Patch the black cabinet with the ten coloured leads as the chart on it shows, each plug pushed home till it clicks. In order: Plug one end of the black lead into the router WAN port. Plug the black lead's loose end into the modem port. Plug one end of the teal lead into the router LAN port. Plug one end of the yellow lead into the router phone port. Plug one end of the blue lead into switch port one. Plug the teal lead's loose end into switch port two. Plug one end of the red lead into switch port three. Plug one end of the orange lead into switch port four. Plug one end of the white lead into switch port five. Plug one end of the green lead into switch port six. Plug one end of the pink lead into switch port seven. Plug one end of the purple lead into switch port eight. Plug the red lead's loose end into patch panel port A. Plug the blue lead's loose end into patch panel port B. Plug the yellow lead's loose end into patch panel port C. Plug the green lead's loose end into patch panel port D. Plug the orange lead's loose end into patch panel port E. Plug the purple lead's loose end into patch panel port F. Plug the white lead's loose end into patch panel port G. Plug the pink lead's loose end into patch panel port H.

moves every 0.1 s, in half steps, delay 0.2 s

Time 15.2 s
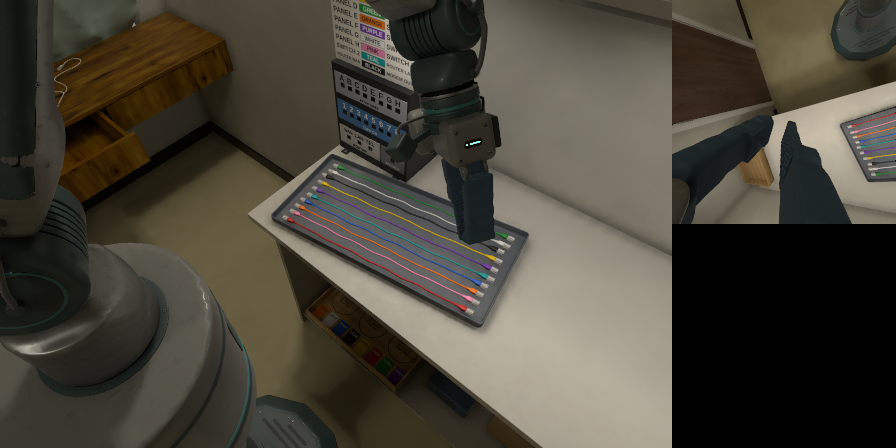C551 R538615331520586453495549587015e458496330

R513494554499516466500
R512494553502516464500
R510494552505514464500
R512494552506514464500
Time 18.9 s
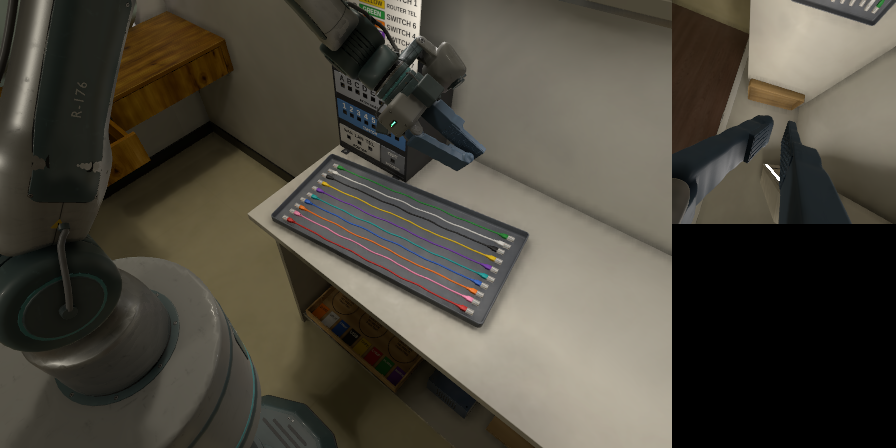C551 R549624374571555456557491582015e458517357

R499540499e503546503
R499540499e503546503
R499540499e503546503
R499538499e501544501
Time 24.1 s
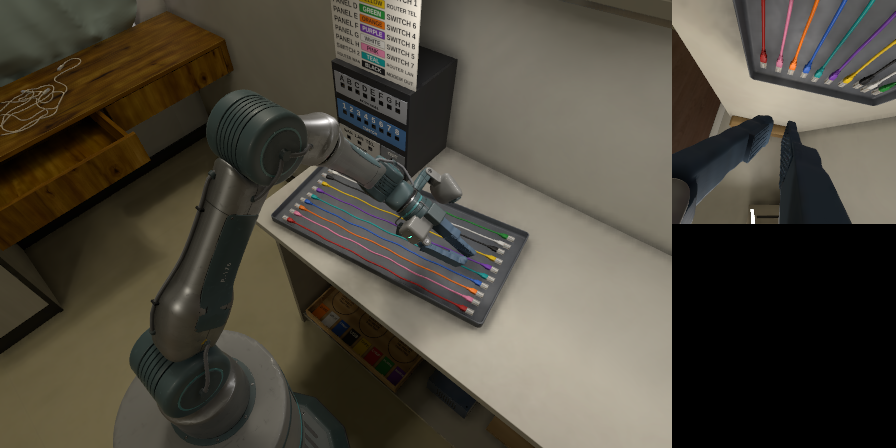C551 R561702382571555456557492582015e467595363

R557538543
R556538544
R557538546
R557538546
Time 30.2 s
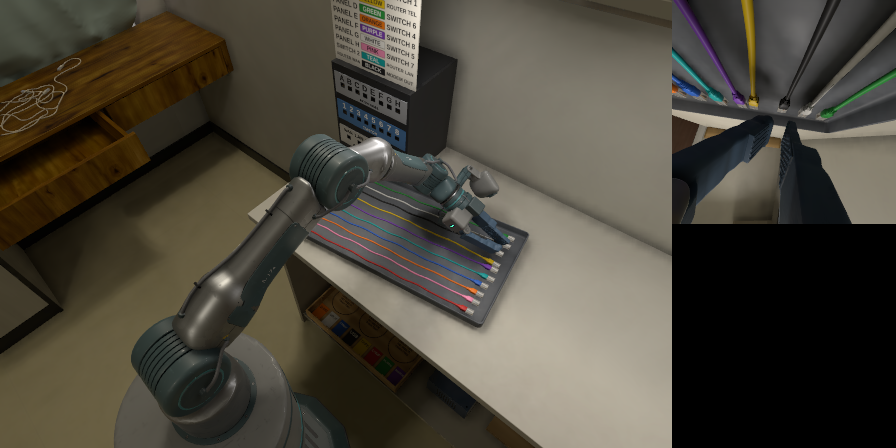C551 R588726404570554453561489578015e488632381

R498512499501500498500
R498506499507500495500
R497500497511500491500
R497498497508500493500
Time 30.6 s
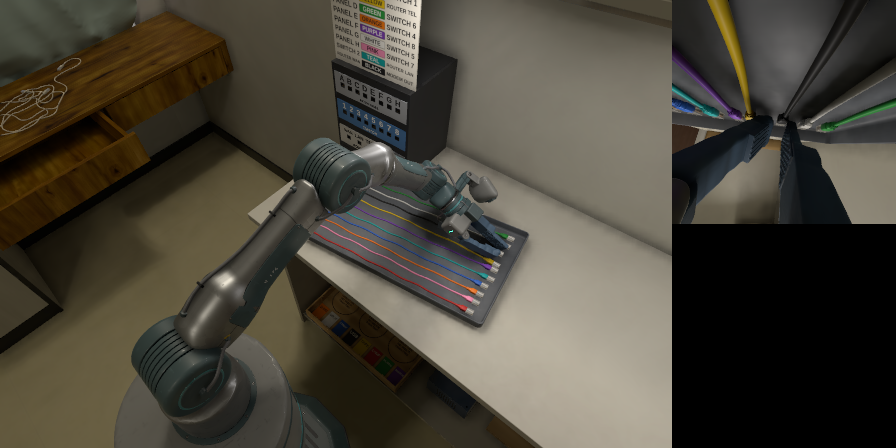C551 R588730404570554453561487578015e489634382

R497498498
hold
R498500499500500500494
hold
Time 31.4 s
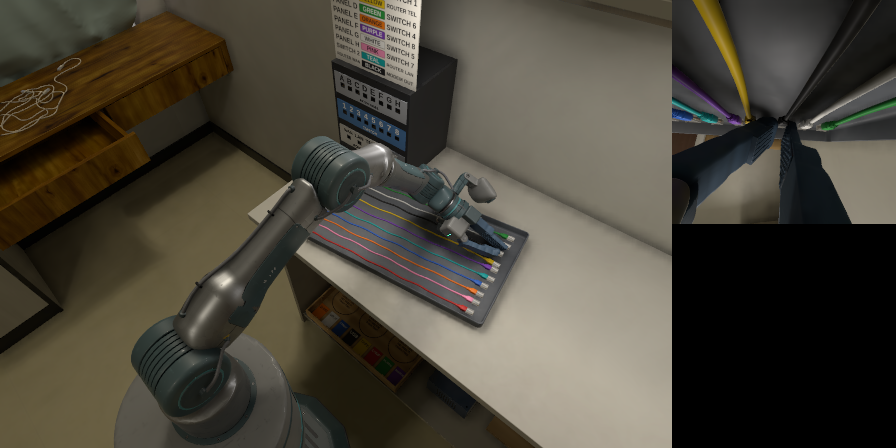C551 R587730404572553456561481577010e488633382

R498482499
R498472496
R498470496
R498476499
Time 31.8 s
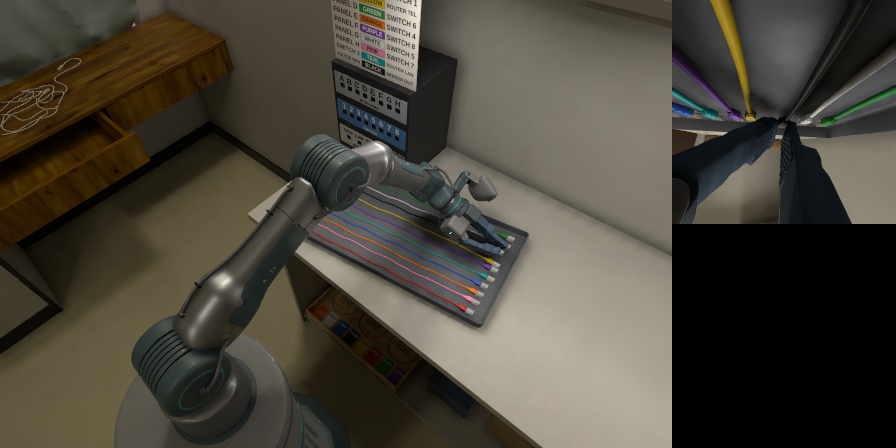C551 R587728404572554456561481577009e488631381

hold
hold
hold
hold
hold
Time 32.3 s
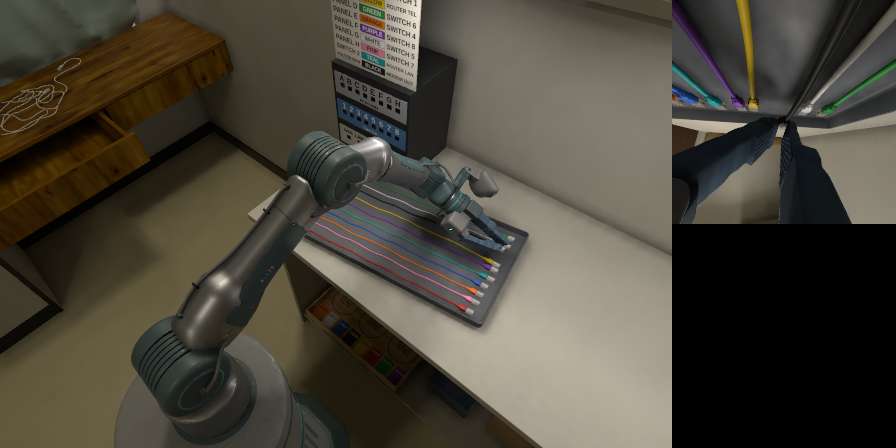C551 R587725404572554456561481577009e487629380

R500496500
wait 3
R519488484
R540480467
R555482453
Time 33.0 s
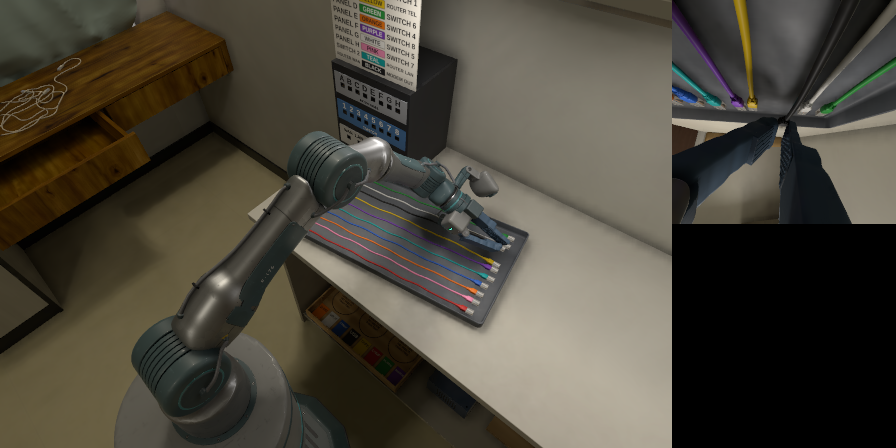C551 R588725404572554456561481577009e487629380

R556492451500498500500
R553500456
R543502464
R529508477
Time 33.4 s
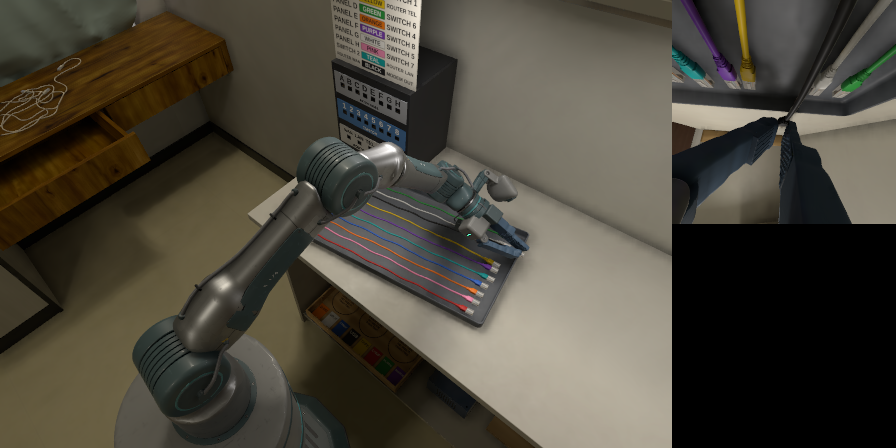C551 R598722396572554457560481577009e492629375

R518510486500498497509
R506508492
hold
hold
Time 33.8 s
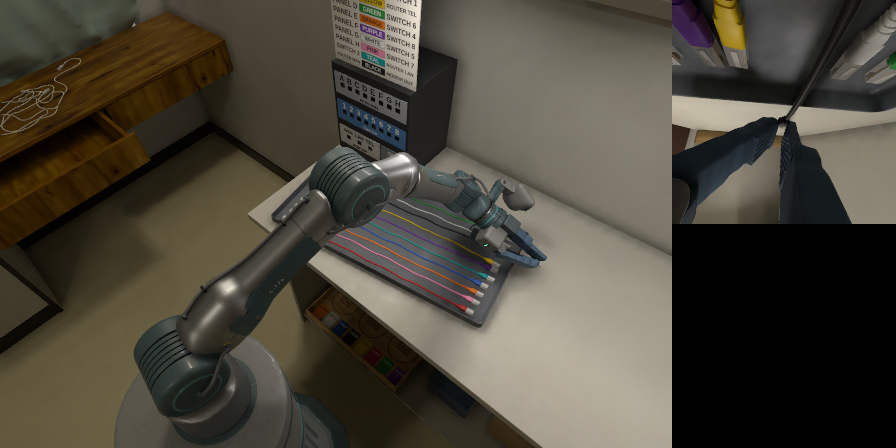C551 R605725390573554457560481578010e496632372

R497498500500502503500
R493502503501506516500
R492508504503508527500
R491510506507506533500
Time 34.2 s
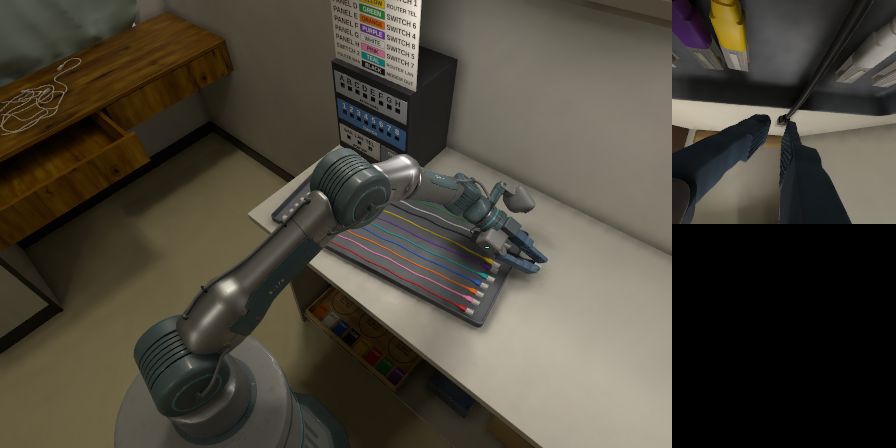C551 R606725390573554457560481578018e497632372

R489512507509504536500
R489510509513500536500
R488510510515496536500
R489508508518494535500
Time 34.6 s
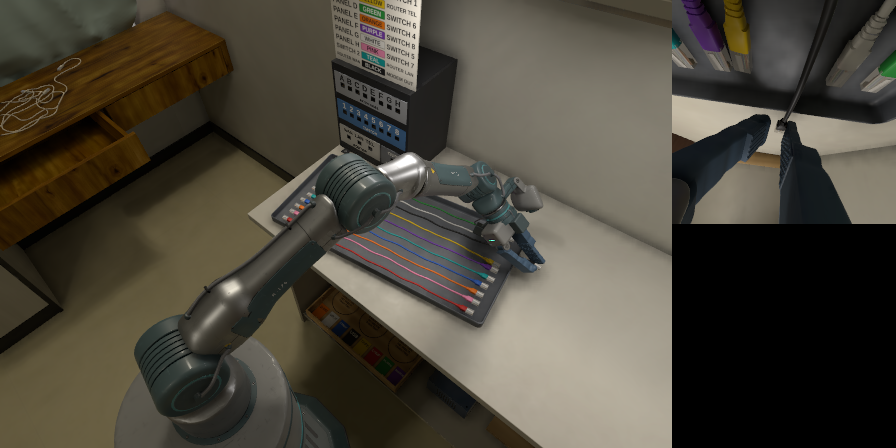C551 R604728391557570456567492574018e499635371

R488508508520492533500
R491508508521492530500
R491508508522490526500
R492504506514492517500
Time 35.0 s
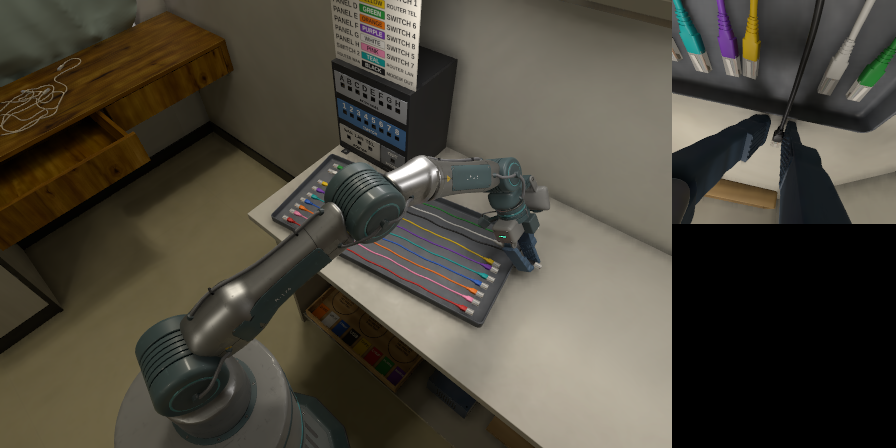C551 R602730393538587468565500576018e502637367

hold
R496498501501500502500
hold
hold
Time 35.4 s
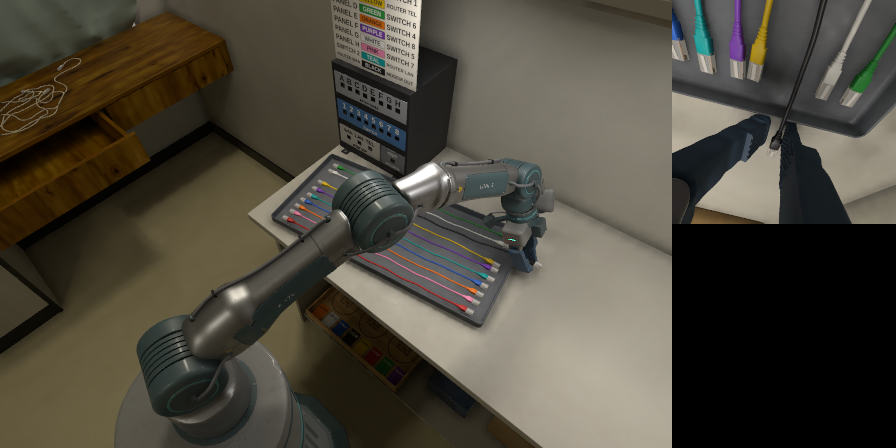C551 R601732394527594479561500580018e505638364

R497496500
hold
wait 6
R493498500496500495500
R491498502494500489481
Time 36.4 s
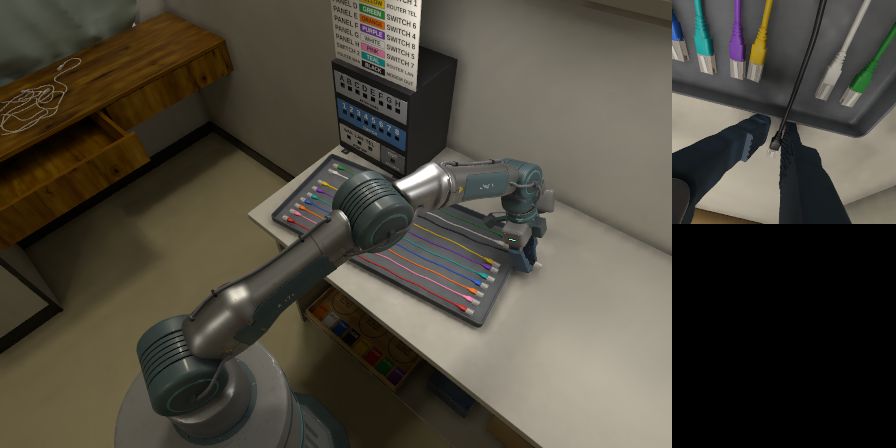C551 R601732394527594479561500579018e505638363

hold
hold
hold
hold
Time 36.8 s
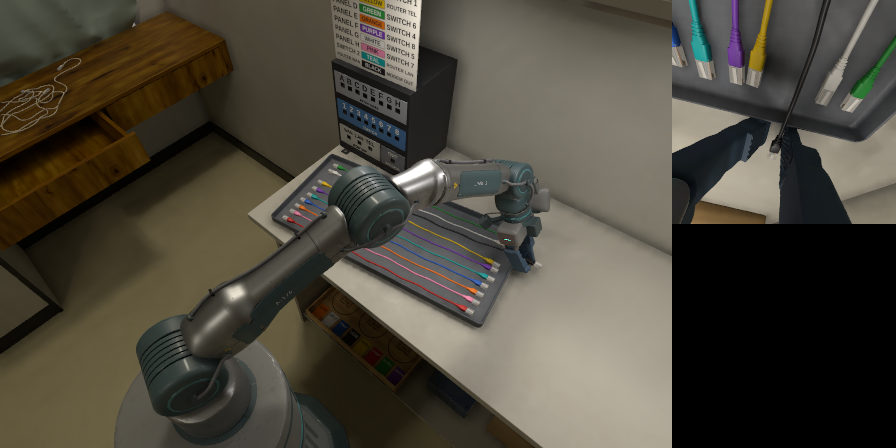C551 R600732395531592477561499579017e503636365

hold
R497494500
R497474500
R496450501
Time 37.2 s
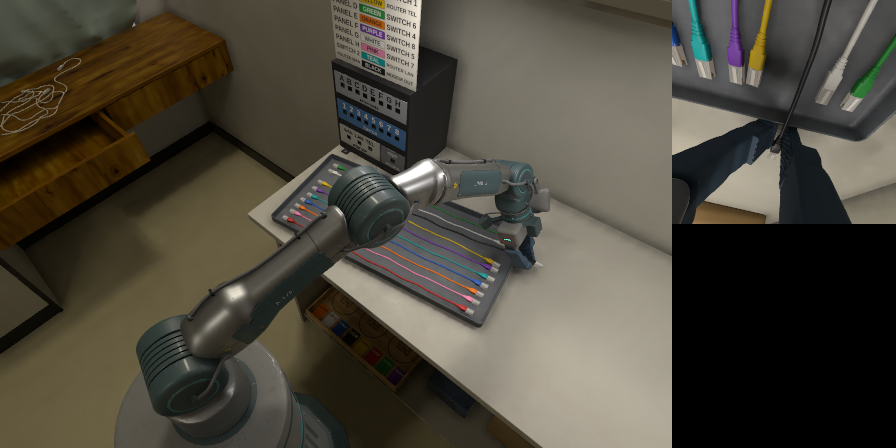C551 R600732395531592477561499579010e503636365

R491430502
R487422503499500498500
R476410506499498498500
R465400507497496500500
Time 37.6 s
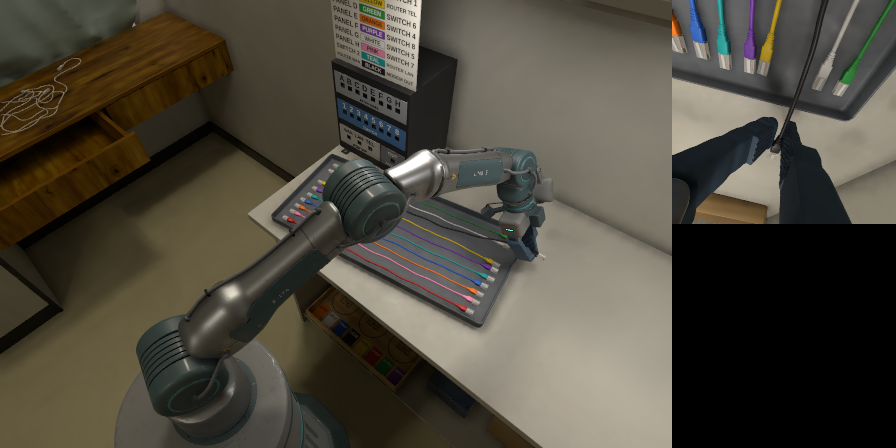C551 R600722395532592477561499579010e502631364

R453396508497494500500
R449398508499494498500
R445400510499494498500
R444402510500494500500
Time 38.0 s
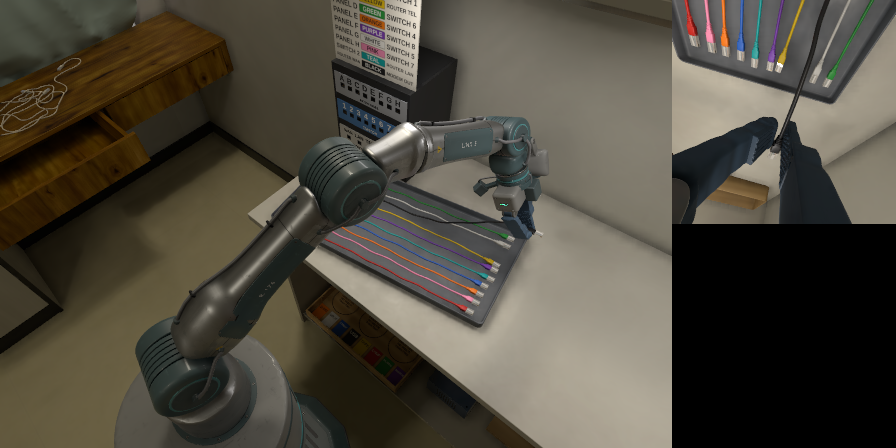C551 R593701397534591477558500582010e494618362

R442404511499494498500
R442404510501494497500
R442406510501492497500
R439406508501492497500
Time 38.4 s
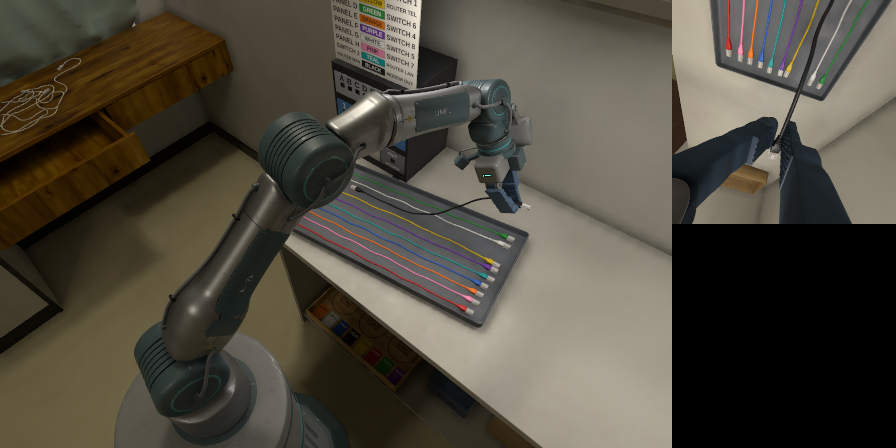C551 R581681399536591478554499584010e482603359

R439406508501492497500
R439406507501492495500
R439406503501492495500
R436408502503492494500
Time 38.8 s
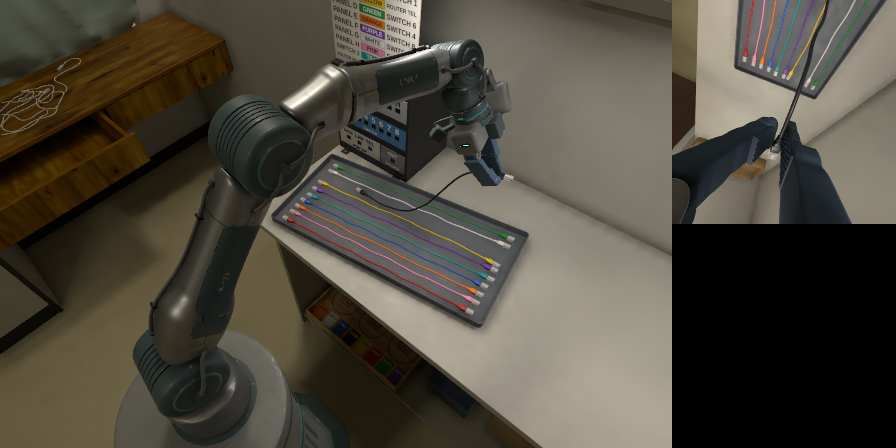C551 R569661401540590481548496587010e470592354

R436408499503492494500
R434410500503492494500
R432412500503490494500
R430416500503490494500
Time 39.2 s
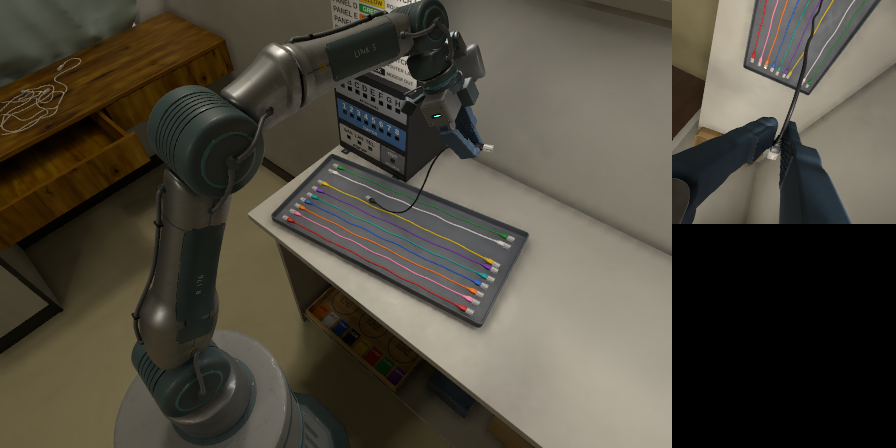C551 R556642402546588486542492590010e456583347

R427418501504490494500
R421422503504488494500
R415428503504486494500
R411434503504484494500
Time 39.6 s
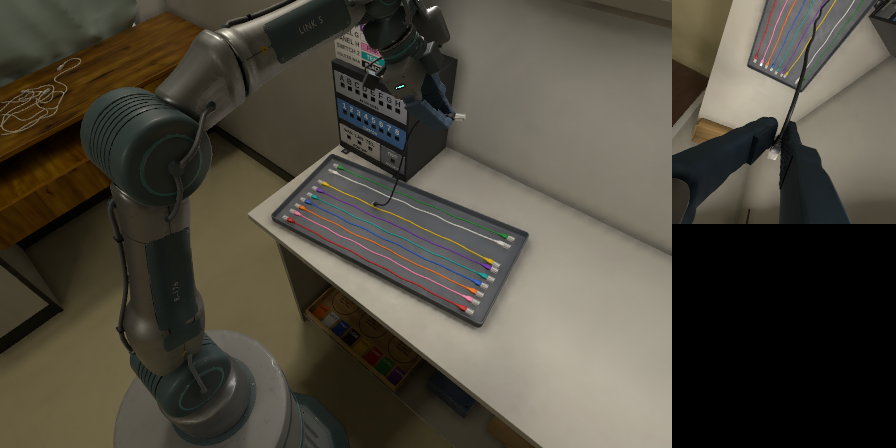C551 R541624402552585492535488593010e444576339

R407442505502482495500
R403452506500480496500
R400458506501478496500
R397462506501478496500
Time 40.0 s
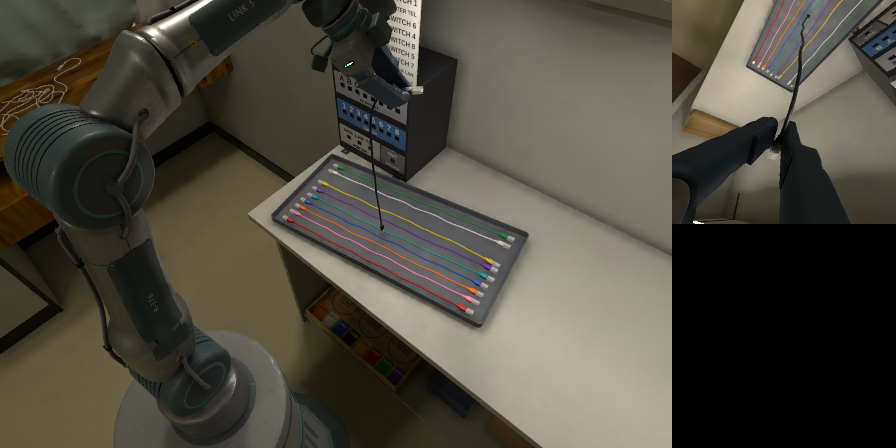C551 R521611404556583500522484596010e431573328

R396464506501476496500
R397466508501474498500
R396470510502472498500
R395474511502472498500
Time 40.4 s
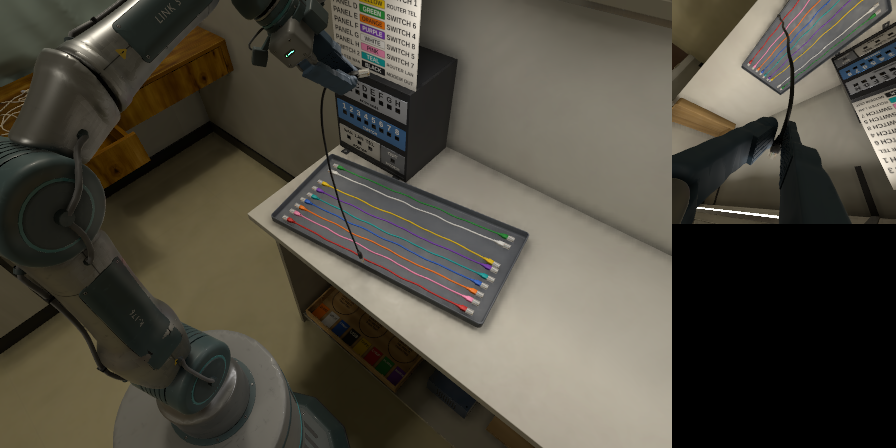C551 R500603406559580511504484599010e422571316

R393476514502470496500
R393478519502468496500
R392482523500466496500
R394486529500466498500
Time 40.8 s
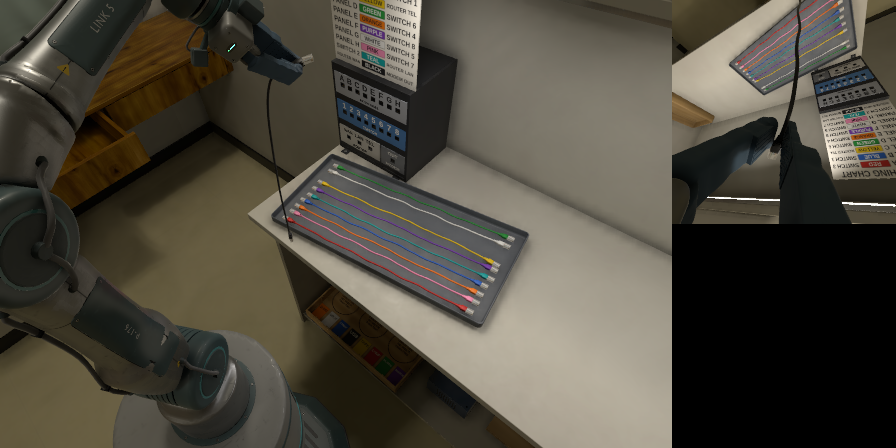C551 R477597409559577524483483597010e419572304

R394492537499466496500
R396498543497466495500
R397506545495468495500
R399512548494470494500
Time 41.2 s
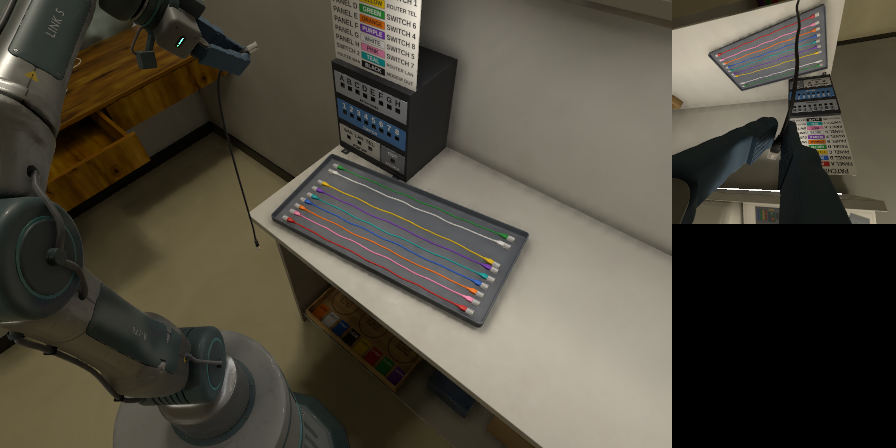C551 R454595415554575537459485590010e422573300

R400520547492472492500
R402524549490472493500
R404528548491474492500
R411530545491478492500
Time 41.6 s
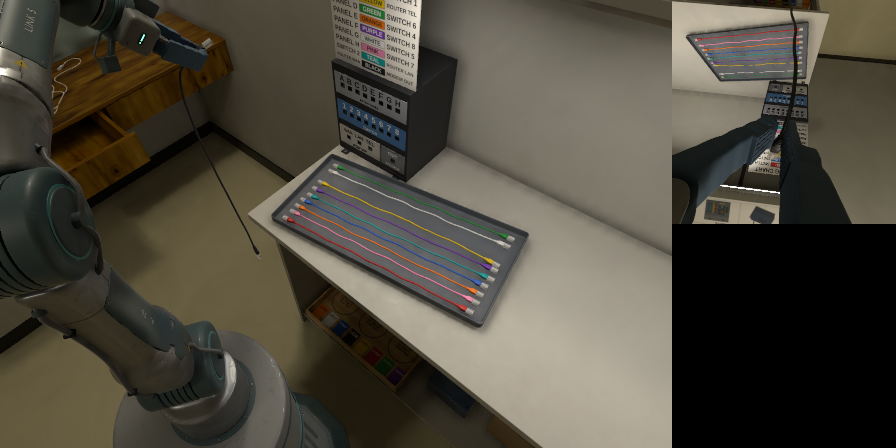C551 R433598425550575544441493580010e425572306

R442522528495486493500
hold
hold
hold
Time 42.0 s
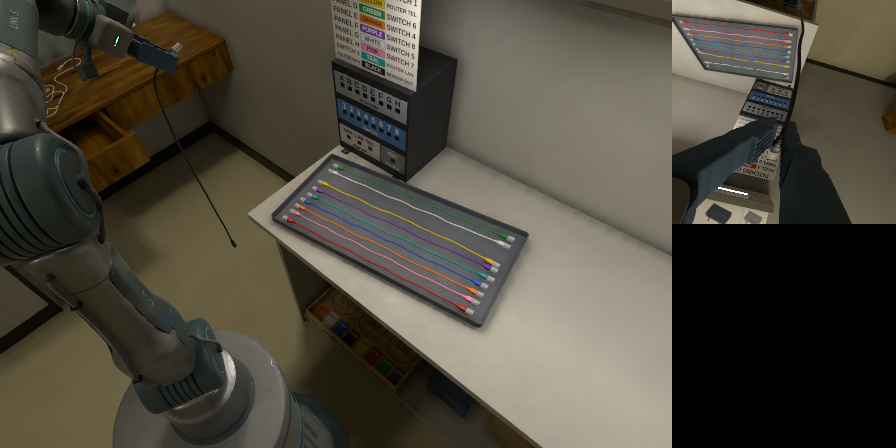C551 R418604433549574546431500572010e422571316

hold
hold
R500498497
R503498497
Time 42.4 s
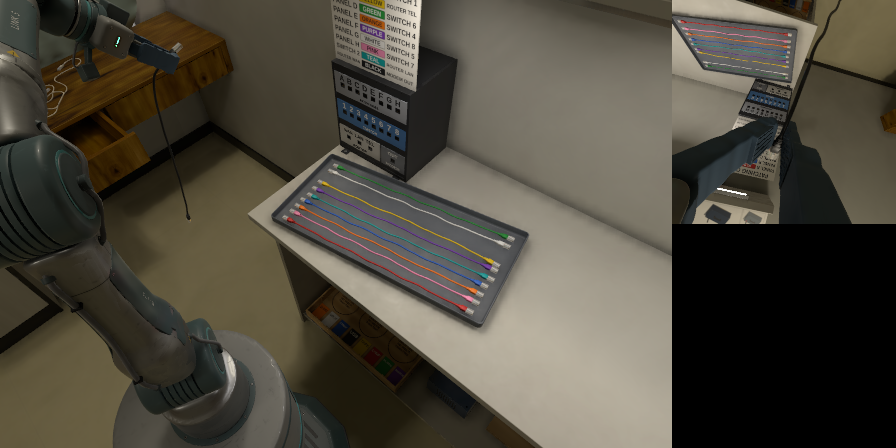C551 R418604433548574547430500572010e422571315

hold
R501498496
hold
hold
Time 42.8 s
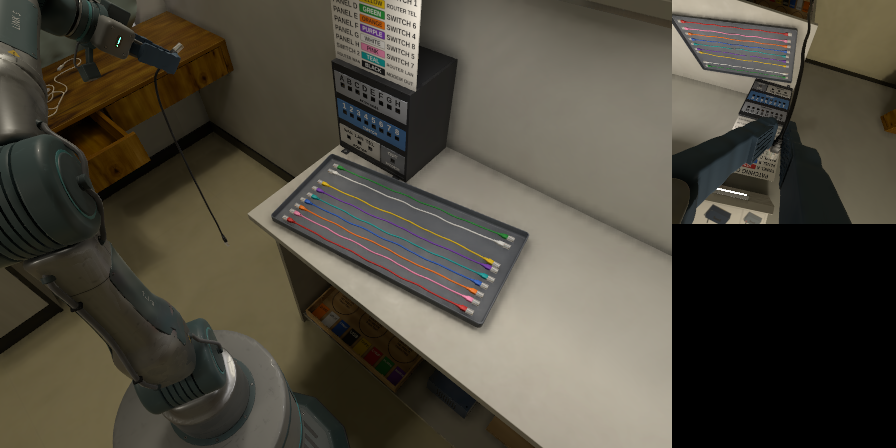C551 R419604433548574547431500572010e422571316

hold
hold
hold
hold
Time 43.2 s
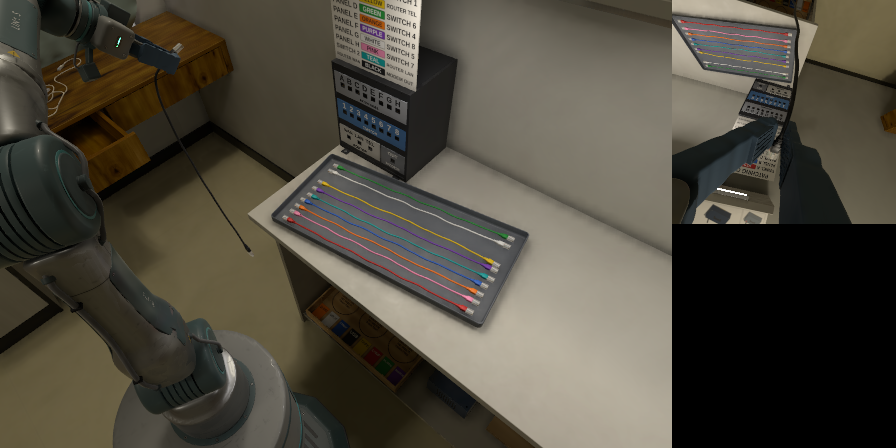C551 R419604433548574547430500572010e422571315

R500542497492494500500
R500586500482486502500
R504606507479484504500
R506602510478486506500
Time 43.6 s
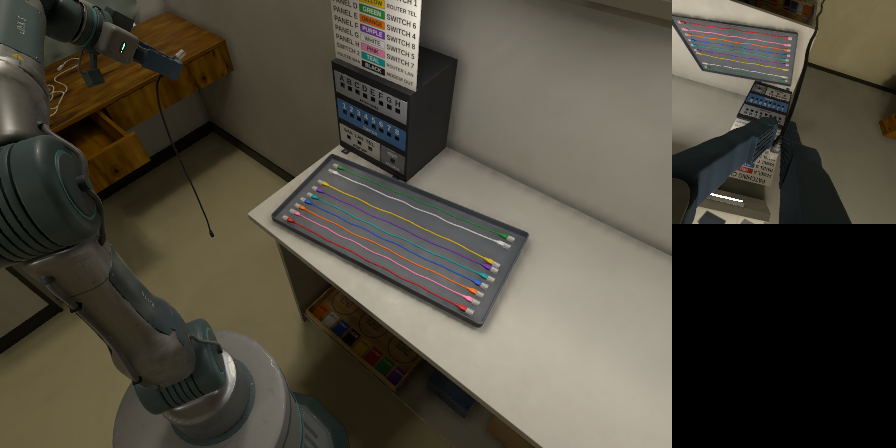C551 R419610433547576545428503570010e422571315

R511600514481490508500
R517596522483492508500
R533582536489496508500
R548568549491502508500
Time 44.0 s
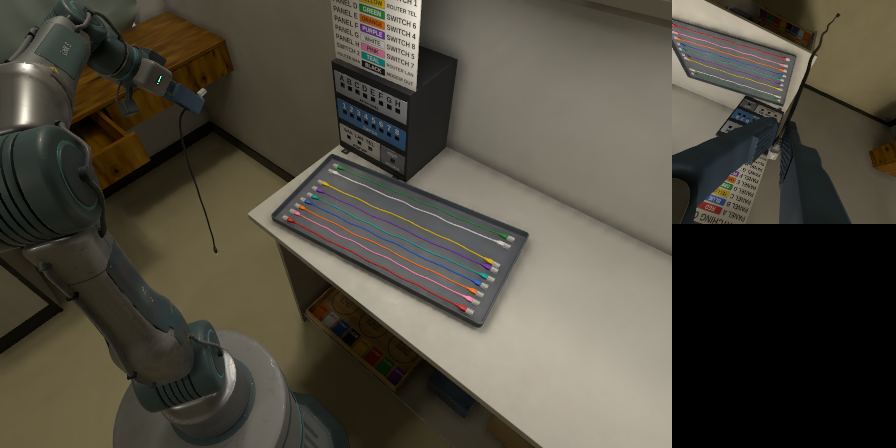C551 R421632437539584537422509562010e421572320

R560558556494506509500
R563554558499506508500
R561552557500506507500
R559554556500504507500
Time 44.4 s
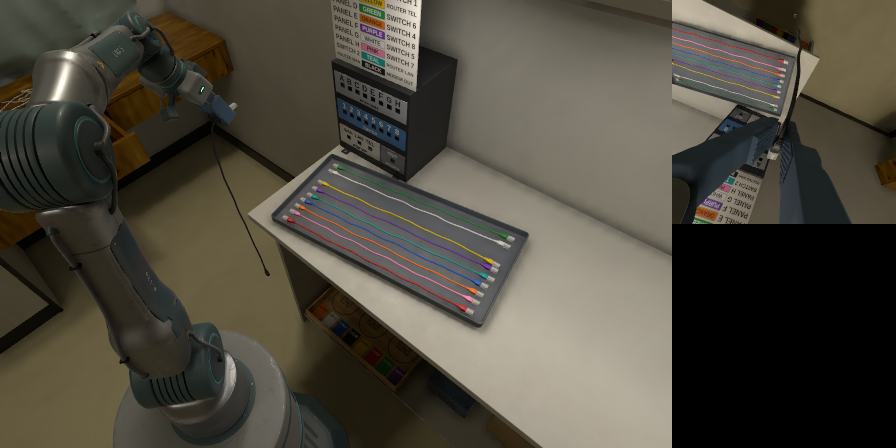C551 R431648448534589530422508562010e420573333

R558554559499504506500
R559554561502504506500
R560554562504504505500
R560554559504504505500
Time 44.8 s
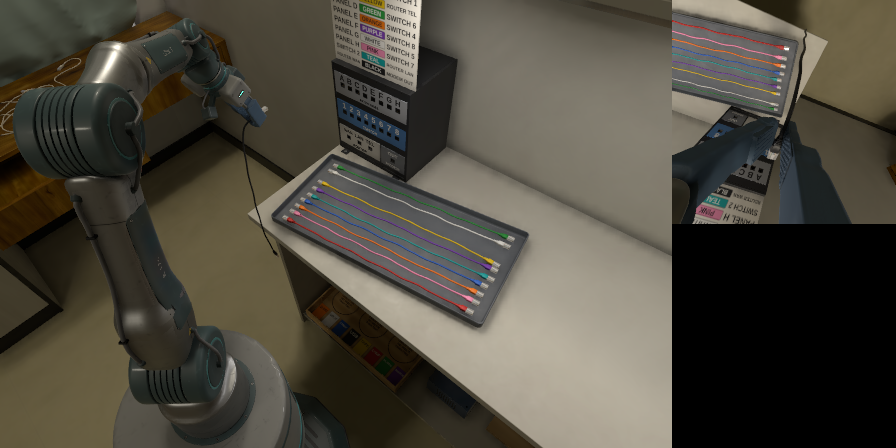C551 R444660461530591528424505565010e422577348

R556556560503504503500
R554558559503502503500
R552564555503502503500
R550570552503502503500
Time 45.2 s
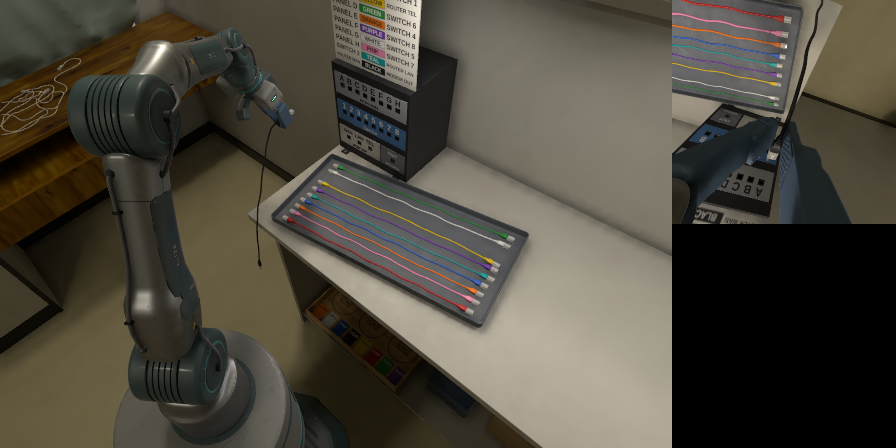C551 R457673474528592528426502567010e427583363

R545576549
R540580545500500503500
R538582541
R536586538499500501500
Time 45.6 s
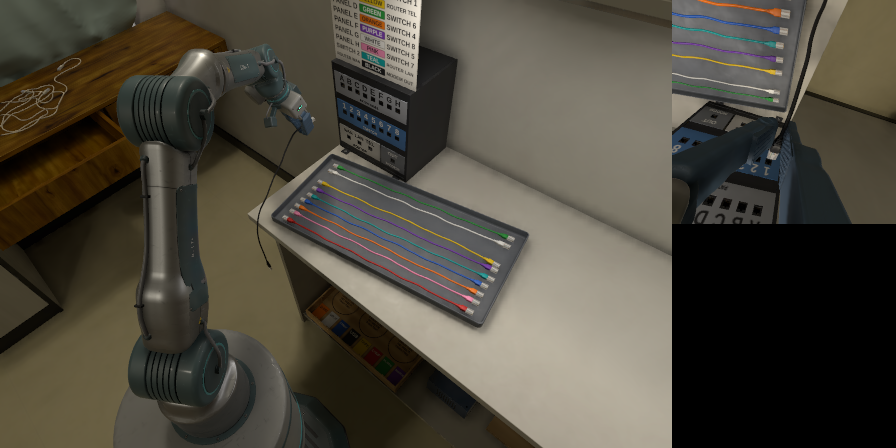C551 R467690485526592528427500568010e433593377

R534586536499500501500
R533584535
R527572529
R522558523
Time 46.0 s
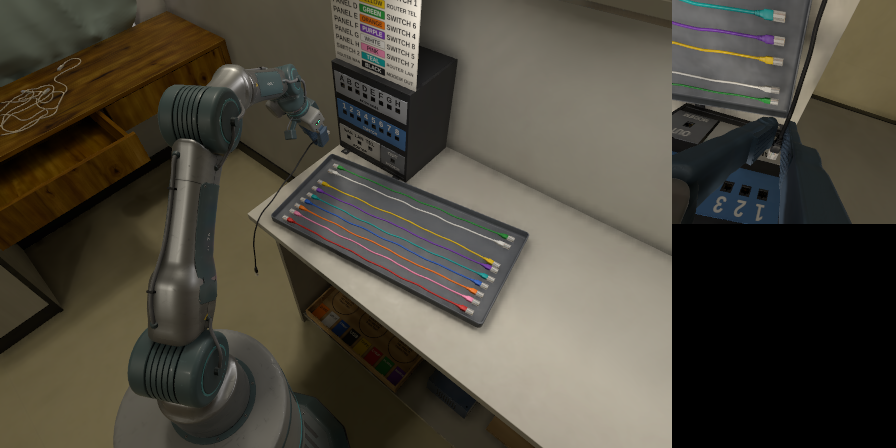C551 R475709494524594526427500569010e439606390

R519546518
R519540515
R511522509
R501506501
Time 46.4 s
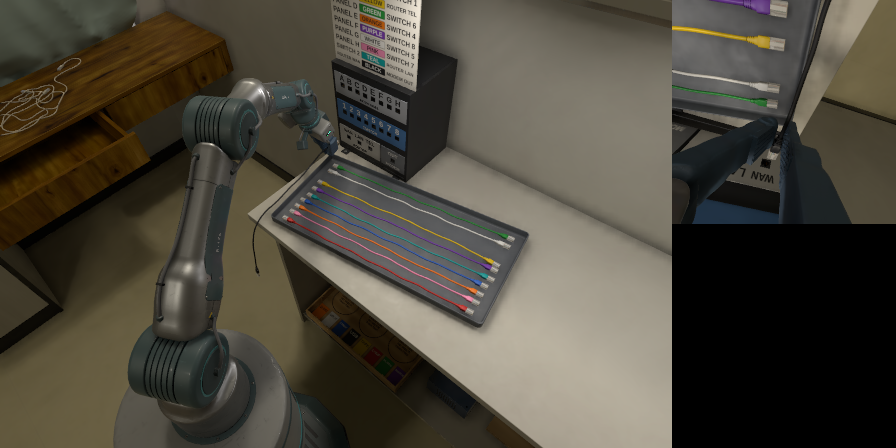C551 R480722499524593526427499568010e443617398

R499496499
hold
hold
hold
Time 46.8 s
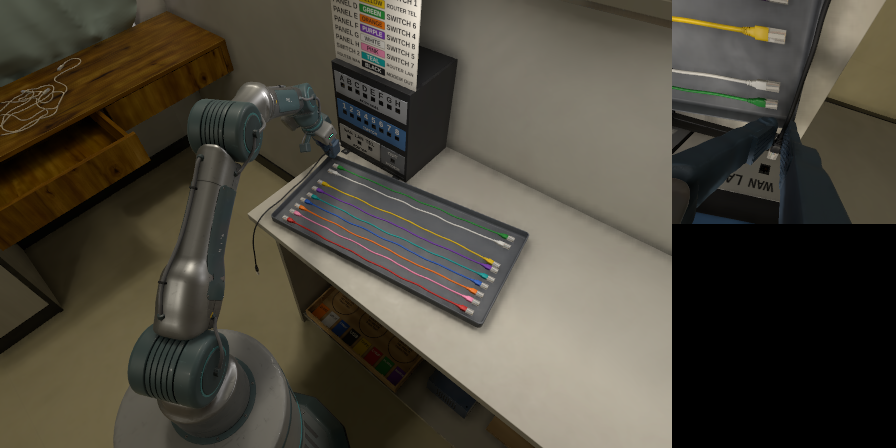C551 R481724500524593527427499568010e443620400

hold
R500494494
hold
hold
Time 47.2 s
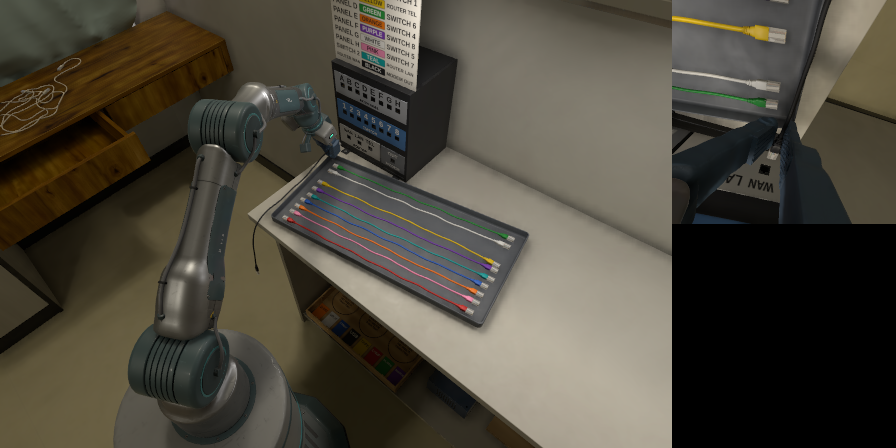C551 R481724500524593527427499568010e444620400

hold
R501496499
R507498504503500503500
R515502510504500504500
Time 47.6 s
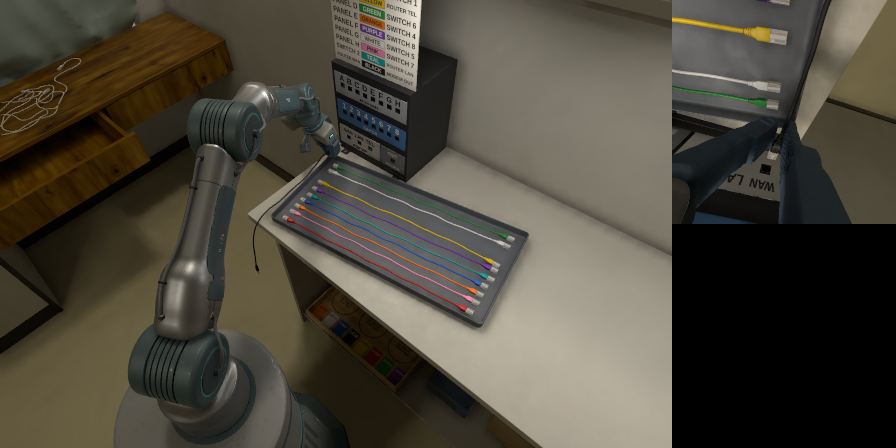C551 R481724500524593527427499568010e444619400

R513502507
R504500502503498500500
hold
hold
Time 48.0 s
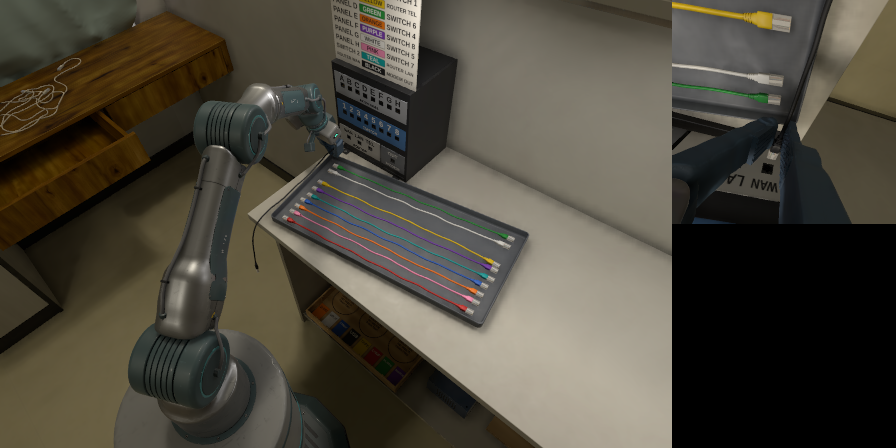C551 R483725502522593528427497568010e445621400

hold
hold
R510496507
R519496517499498501500
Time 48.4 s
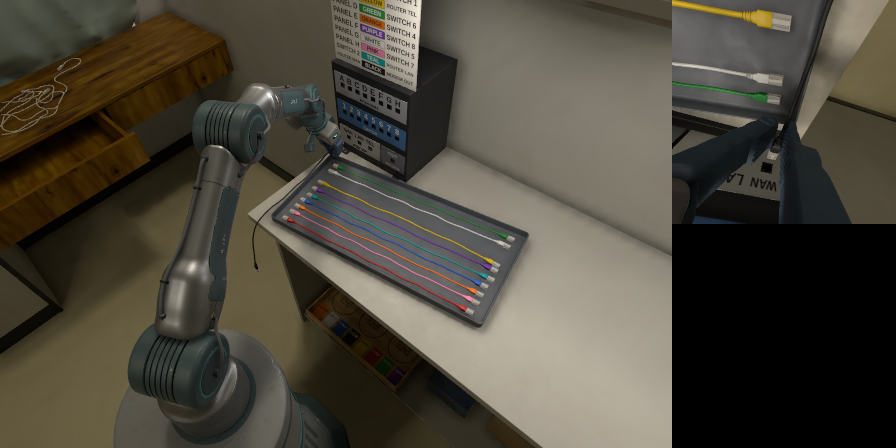C551 R483725502522593529427496568010e445621400

R521496519
R515496513
R510496507
R508496506
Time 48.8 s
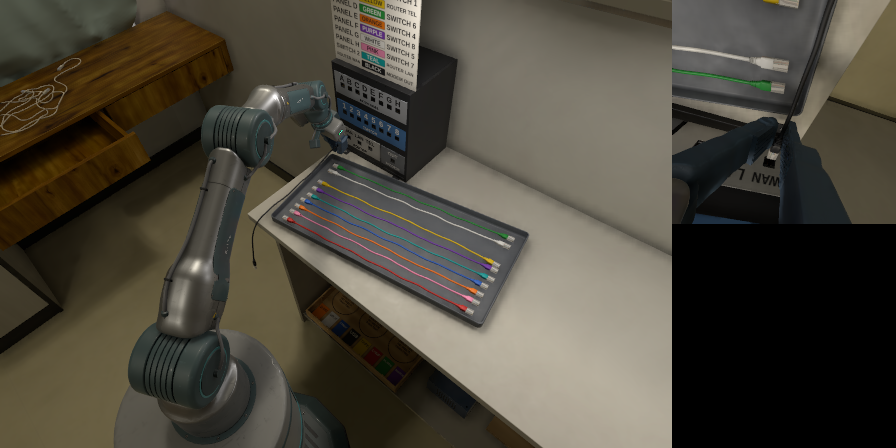C551 R487725505521594528426497567010e447625402

R507498504
R505496506
R506496503
R506496503
